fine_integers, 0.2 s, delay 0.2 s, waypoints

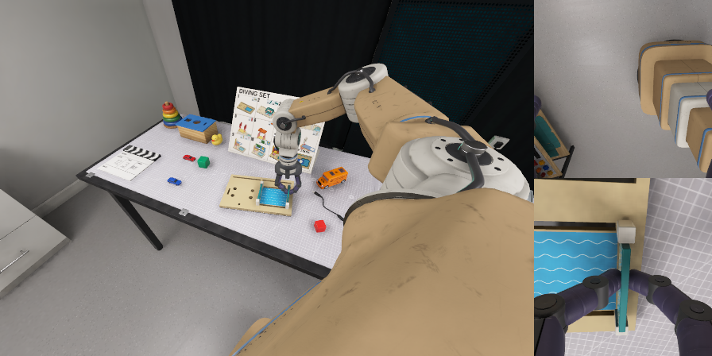R 340 -508 801, -8 -2 -100, -85 -52 8, 0, tips 0 -7 145, 0 8 146. L 404 355 1135, 0 0 -100, 0 -100 0, 126, tips 0 75 146, 0 -74 147. Base. Head -50 45. Camera 73 -63 1383, 45 -54 -71, -77 -64 0
33987,-50820,80054,26882,-15079,-866,0,0,-708,14476,0,816,14600,40423,35493,113457,-31411,-1,29,12610,0,7455,14602,0,-7403,14656,0,0,0,-8712,7835

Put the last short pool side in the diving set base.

33949,-50812,79071,26881,-15078,-850,0,0,2095,12676,0,-3677,10906,40447,35488,113448,-31421,-3,12,12610,0,7455,14602,0,-7403,14656,0,2,0,-8683,7830
